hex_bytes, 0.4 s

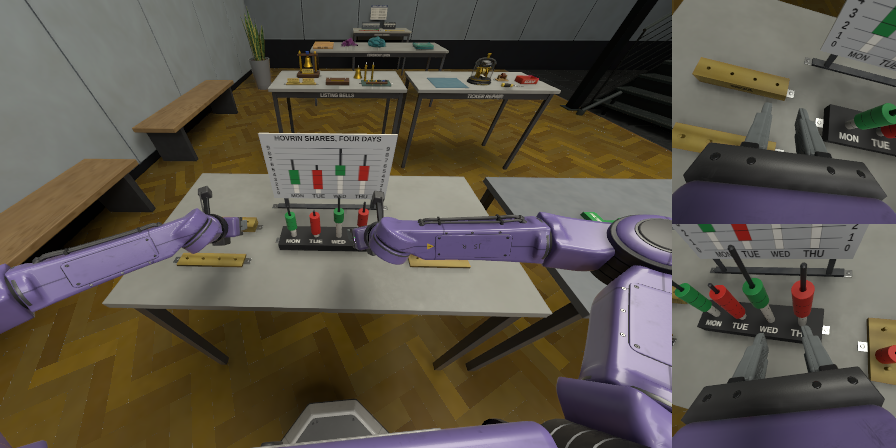R 68 472 421, -20 68 70, 96 0 28, 48. L -299 487 464, -3 68 73, 100 0 4, 34. Base. Head -4 46. Camera 609, 0 72 69, 100 0 0

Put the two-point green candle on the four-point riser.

7088BC7988008008007D6800800800800800800A29800800800800800
